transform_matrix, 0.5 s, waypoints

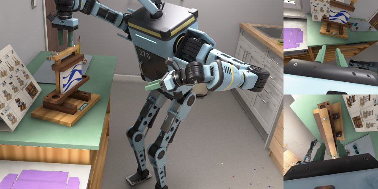R 576 -94 346, 0 0 -100, 54 -84 0, 36. L 390 313 249, 43 -75 -49, -87 -50 0, 32. Base. Camera 1156 1114 765, -60 -66 -45, -77 64 8
right matrix: 0.842 0.540 -0.004 0.576 0.540 -0.842 -0.002 -0.094 -0.004 -0.001 -1.000 0.346; gripper: 0.036
left matrix: 0.248 -0.867 0.433 0.390 -0.427 -0.499 -0.754 0.313 0.870 0.002 -0.494 0.249; gripper: 0.032
base: 0.000 0.000 0.000

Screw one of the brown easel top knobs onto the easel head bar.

right matrix: 0.842 0.540 -0.004 0.575 0.540 -0.842 -0.002 -0.093 -0.005 -0.001 -1.000 0.354
